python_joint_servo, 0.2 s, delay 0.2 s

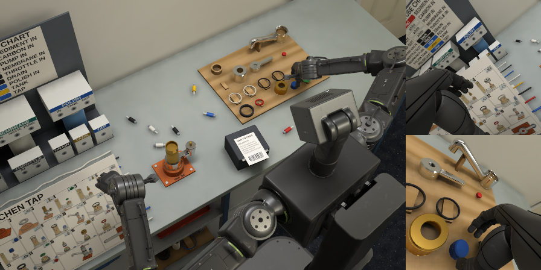R joints 96 77 -124 109 39 -58 93, 479 -434 46, 0 0 -100, 79 -61 0, 40, tips 13 13 104, 20 65 105, 5 65 105, -8 34 56, -18 33 50. L joints -67 80 93 125 86 -80 25, 394 409 301, 0 0 -100, -100 0 0, 81, tips 13 10 103, 18 -89 104, 3 -90 105, -11 -90 102, -24 -88 86. Torso joints 707. Base. Camera -259 667 1597, 42 -36 -83, -65 -76 1
right.servo_j([1.670, 1.344, -2.162, 1.904, 0.678, -1.004, 1.626])
right.gripper.move(0.040)
right.move_thumb(0.013, 0.013, 0.104)
right.move_index(0.020, 0.065, 0.105)
right.move_middle(0.005, 0.065, 0.105)
right.move_ring(-0.008, 0.034, 0.056)
right.move_little(-0.018, 0.033, 0.050)
left.servo_j([-1.173, 1.395, 1.626, 2.177, 1.499, -1.391, 0.438])
left.gripper.move(0.081)
left.move_thumb(0.013, 0.010, 0.103)
left.move_index(0.018, -0.089, 0.104)
left.move_middle(0.003, -0.090, 0.105)
left.move_ring(-0.011, -0.090, 0.102)
left.move_little(-0.024, -0.088, 0.086)
torso.move(0.707)
base.move(0.000, 0.000, 0.000)

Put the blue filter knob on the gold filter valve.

right.servo_j([1.606, 1.304, -2.170, 1.864, 0.628, -0.965, 1.694])
right.gripper.move(0.031)
right.move_thumb(0.013, 0.018, 0.104)
right.move_index(0.020, 0.060, 0.105)
right.move_middle(0.005, 0.060, 0.105)
right.move_little(-0.018, 0.033, 0.049)
